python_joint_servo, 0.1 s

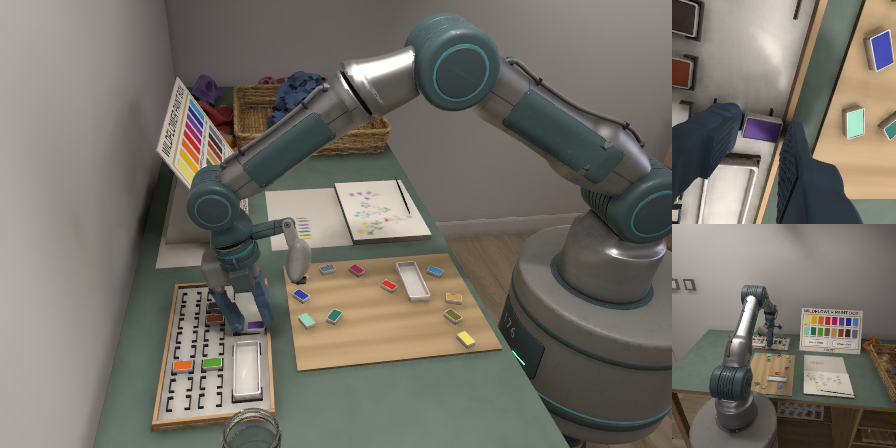R joints 3 53 75 0 66 -90, 641 -29 43, -24 2 -97, -97 5 24, 34. Torso joints 161. Base. Camera 651 634 671, -16 -82 -55, -98 17 4
arm.servo_j([0.050, 0.917, 1.305, 0.008, 1.159, -1.570])
arm.gripper.move(0.034)
torso.move(0.161)
base.move(0.000, 0.000, 0.000)

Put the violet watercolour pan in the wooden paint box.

arm.servo_j([0.049, 0.928, 1.311, 0.008, 1.143, -1.570])
